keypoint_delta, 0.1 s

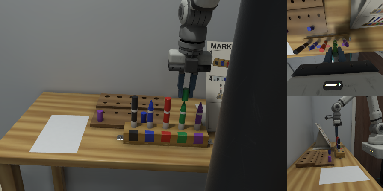R 132 305 669, 0 100 -1, 100 0 -2, 18. Base. Camera 463, 2 43 90, 100 -4 0

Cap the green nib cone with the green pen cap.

R500516500518500499482500500
